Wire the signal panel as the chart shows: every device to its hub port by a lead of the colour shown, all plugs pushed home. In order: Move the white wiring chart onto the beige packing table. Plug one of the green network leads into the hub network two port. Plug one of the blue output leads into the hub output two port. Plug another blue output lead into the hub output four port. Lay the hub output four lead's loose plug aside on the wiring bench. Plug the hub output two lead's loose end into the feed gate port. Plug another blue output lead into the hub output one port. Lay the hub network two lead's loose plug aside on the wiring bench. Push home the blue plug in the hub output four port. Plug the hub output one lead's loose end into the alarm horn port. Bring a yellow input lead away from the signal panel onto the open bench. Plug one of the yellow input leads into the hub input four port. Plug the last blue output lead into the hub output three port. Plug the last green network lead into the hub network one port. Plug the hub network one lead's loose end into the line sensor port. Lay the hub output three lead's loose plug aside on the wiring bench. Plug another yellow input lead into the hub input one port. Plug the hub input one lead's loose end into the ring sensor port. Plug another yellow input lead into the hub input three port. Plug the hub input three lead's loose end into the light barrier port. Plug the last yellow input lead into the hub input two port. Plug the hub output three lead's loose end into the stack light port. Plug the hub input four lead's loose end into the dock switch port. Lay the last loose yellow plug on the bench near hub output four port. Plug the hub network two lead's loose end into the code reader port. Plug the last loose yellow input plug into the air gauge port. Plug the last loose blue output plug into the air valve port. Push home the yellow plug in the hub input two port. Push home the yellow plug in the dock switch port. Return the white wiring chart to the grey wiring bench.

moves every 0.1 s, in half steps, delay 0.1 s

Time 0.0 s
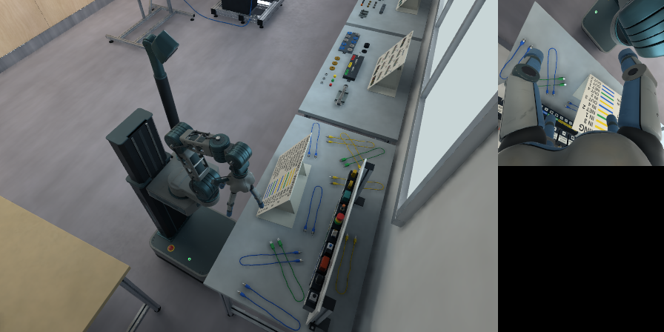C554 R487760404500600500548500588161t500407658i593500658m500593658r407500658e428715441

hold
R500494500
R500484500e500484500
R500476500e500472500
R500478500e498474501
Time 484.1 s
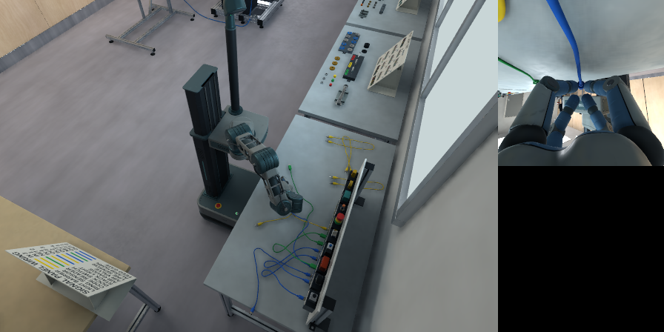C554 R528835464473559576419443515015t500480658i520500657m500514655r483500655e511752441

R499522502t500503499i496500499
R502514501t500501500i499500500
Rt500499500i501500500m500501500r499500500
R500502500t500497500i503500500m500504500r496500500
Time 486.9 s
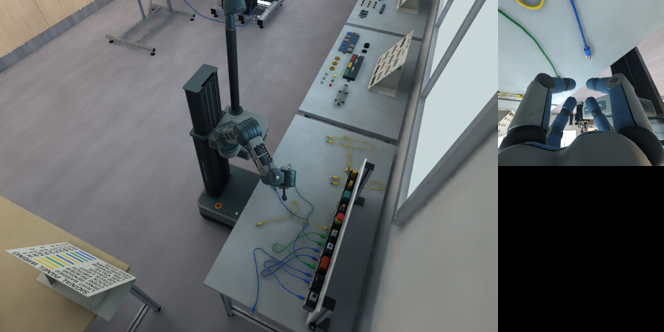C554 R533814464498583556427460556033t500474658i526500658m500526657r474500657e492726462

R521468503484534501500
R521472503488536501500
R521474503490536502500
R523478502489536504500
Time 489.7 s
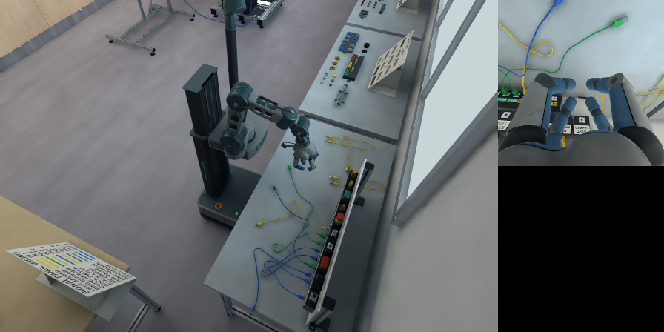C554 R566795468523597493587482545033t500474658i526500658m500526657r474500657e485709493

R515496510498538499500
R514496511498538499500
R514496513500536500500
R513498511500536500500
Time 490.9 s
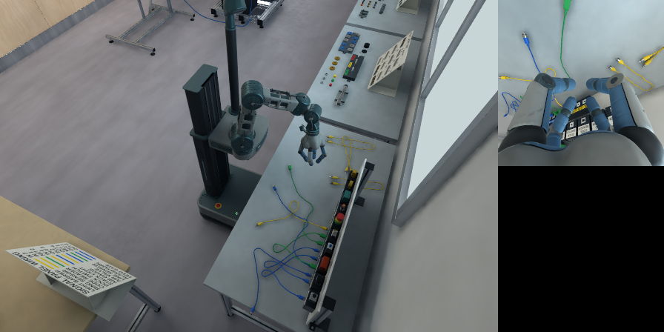C554 R573794476511596475592480465033t500474658i526500658m500526657r474500657e499709497

R507502517497536501500
R505504518498536499500
R503504517498538499500
R502504519497538501500
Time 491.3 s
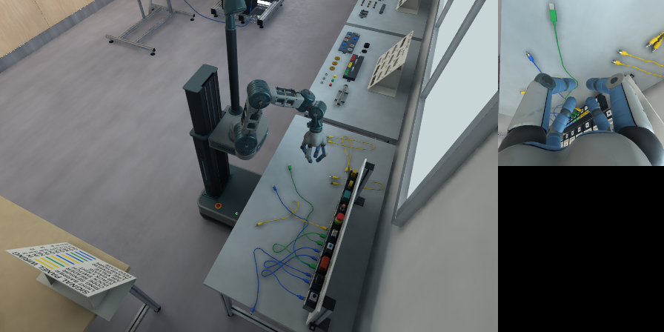C554 R574794479504596472578480441033t500474658i526500658m500526657r474500657e505710499

R504506520497538501500e532512511
R502508519497536501500e531512510
R499506520497536501500e531510510
R498508521497536501500e531508510
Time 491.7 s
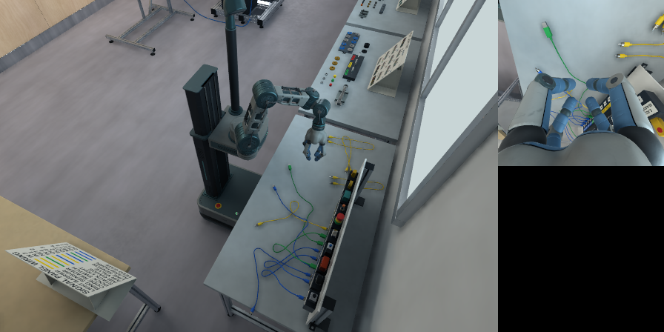C554 R574795483496595470559479422033t500474658i526500658m500526657r474500657e512712501

R498510521497538501500
R497510521495538502500
R497512521494536504500
R497512521496536505500
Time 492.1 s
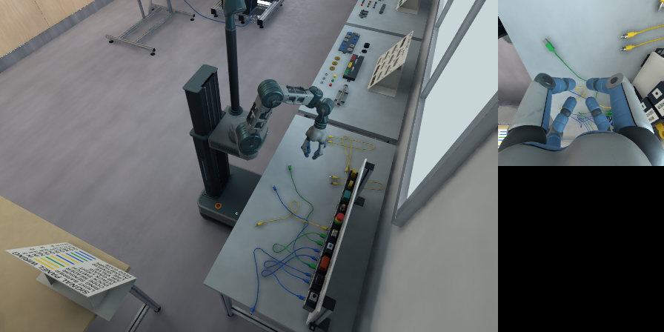C554 R574797488486595470535477409033t500474658i526500658m500526657r474500657e518713504

R495512520496538505500
R494514522494536504500
R495514524493536505500
R494516522494536508500e536522513
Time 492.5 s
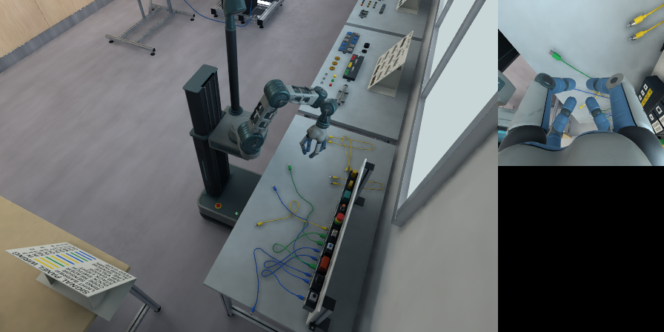C554 R572800492476593472510473404033t500474658i526500658m500526657r474500657e525716507

R494516522494536508500e536526513
R492516521494536508500
R492516521496536509500
R494518522495536511500
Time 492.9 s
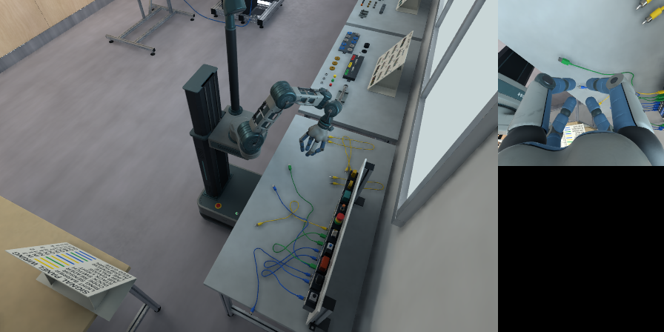C554 R571803497463590476485469406033t500474658i526500658m500526657r474500657e533720510

R492518521495536511500
R493518523497534512500
R490518520497534512500
R491520518498534513500
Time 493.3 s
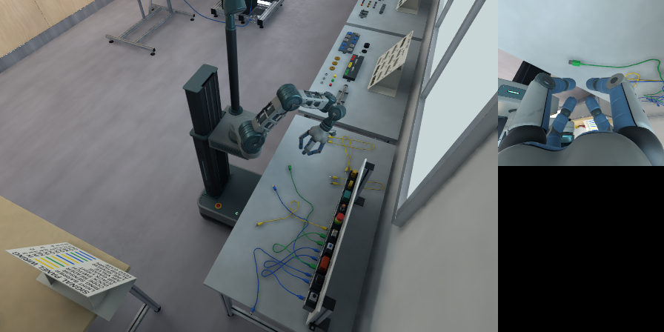C554 R569807502451586484464463414033t500474658i526500658m500526657r474500657e540726511

R493518519498534513500
R497512512500522509500
hold
hold
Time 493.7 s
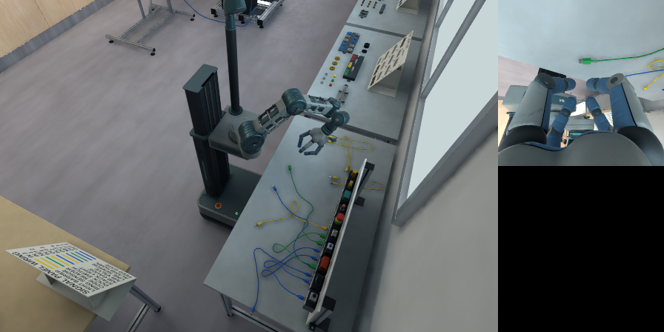C554 R567810506441581495449458425033t500474658i526500658m500526657r474500657e546732511

hold
B503500500
B514500500
R500500500 B528500500
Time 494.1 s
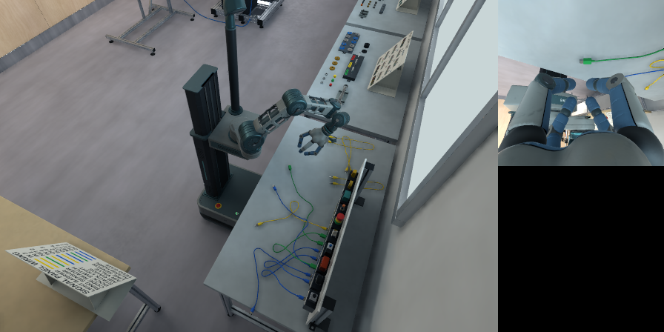C554 R567810506441581495449459425033t500474658i526500658m500526657r474500657e546732511

R504502497500500500500 B541500500
B550500500
B556500500
B558500500
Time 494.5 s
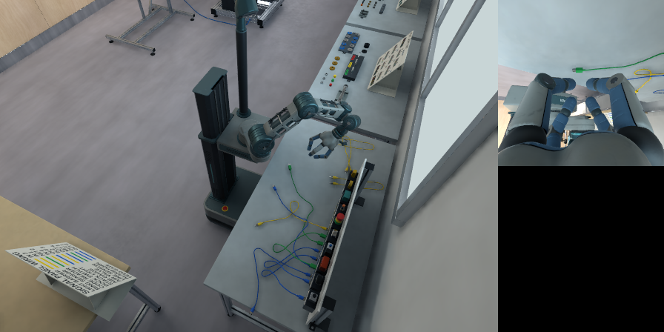C554 R582810499442581495449459425033t500474658i526500658m500526657r474500657e561732504

B556500500
B549500500
B539500500
B526500500
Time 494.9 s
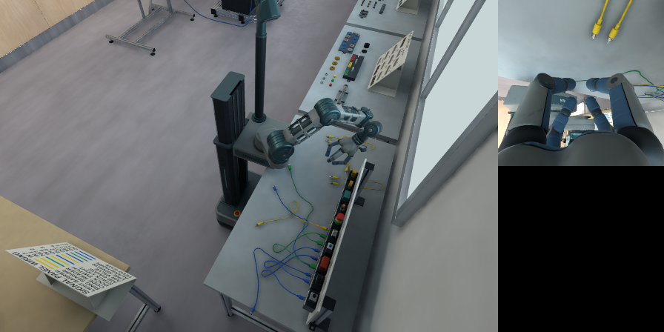C554 R605810489442581495449459425033t500474658i526500658m500526657r474500657e583732494

B512500500
hold
hold
hold
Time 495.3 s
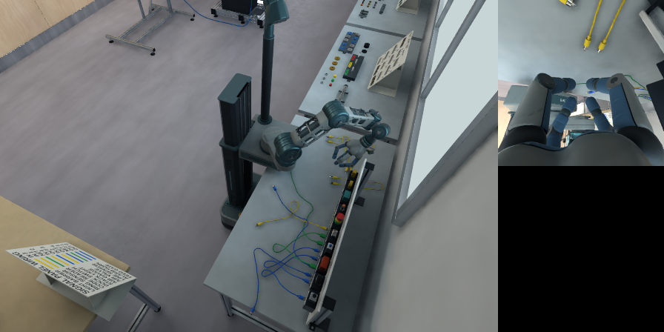C554 R611810487442581495449459425033t500474658i526500658m500526657r474500657e590732491

hold
hold
R503524495500508504500
R508548488498516508500
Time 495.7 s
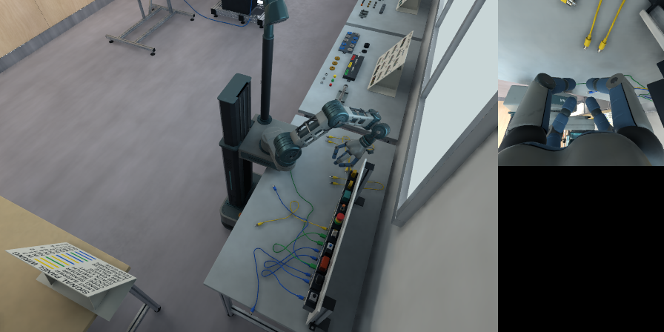C554 R611810487442581495449459425033t500474658i526500658m500526657r474500657e589732491

R511566483499522511500
R511570483500524509500
R508562484500522509500
R506548487501518507500
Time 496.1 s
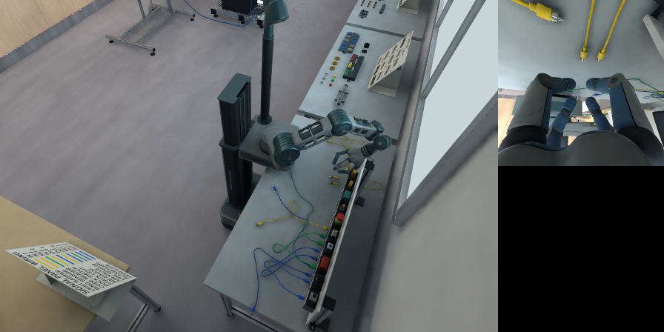C554 R612823484436577504442454433033t500474658i526500658m500526657r474500657e597745488

R503526495501510503500
R501508498
hold
hold
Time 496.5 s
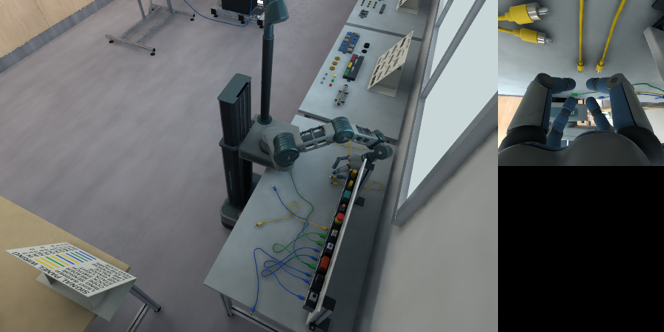C554 R613829483434574509438452438033t500474658i526500658m500526657r474500657e600752486

R499514497502500510500
R496530498505502522500
R500538500505502527500
R499534502505502522500
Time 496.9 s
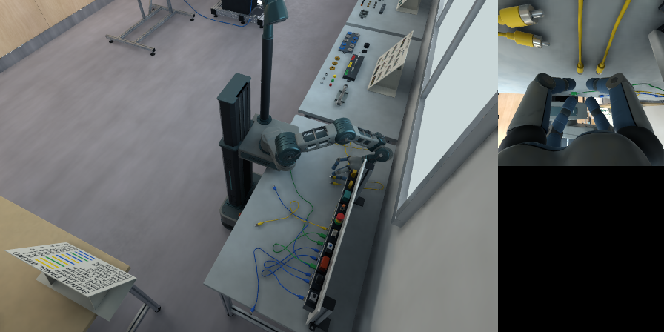C554 R613832482428569511441449437033t500474658i526500658m500526657r474500657e605755486

R497528501503500512500
R498524499500500504500
R498516499
R500508500t500505500i494500499m500496500r505500500
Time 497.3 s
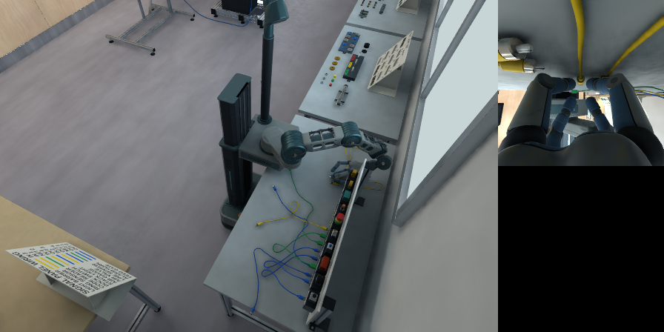C554 R612838483421560513447444436033t500474658i526500658m500526657r474500657e612760486

R502506501
R503506499t500505500m500496500
R503506499t500505500i496500500m500496500r505500500
R503506499t500499500i501500500m500496500
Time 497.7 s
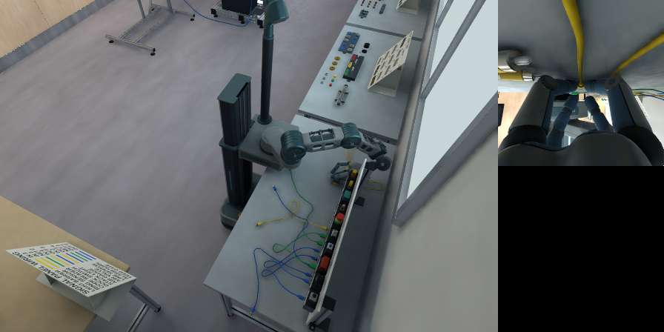C554 R612840483421560513447444437025t500479657i521500657m500522657r479500657e612762486

Rt500499500m500496500r504500500
Rt500503499i497500499m500498499r502500499
Rt500506498i493500498m500495497r506500497
hold
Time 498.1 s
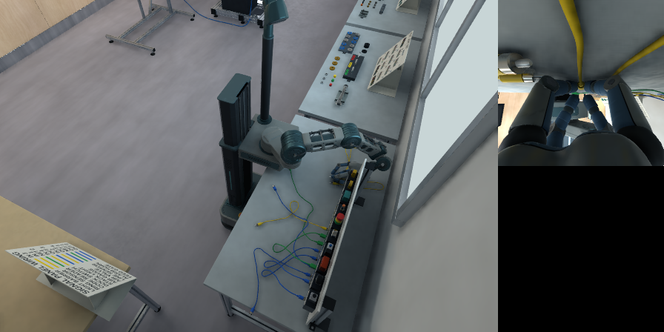C554 R613840483421560513447444437019t500480657i520500656m500518657r483500657e612762486

hold
Ri494500497
R501502498
R500496500
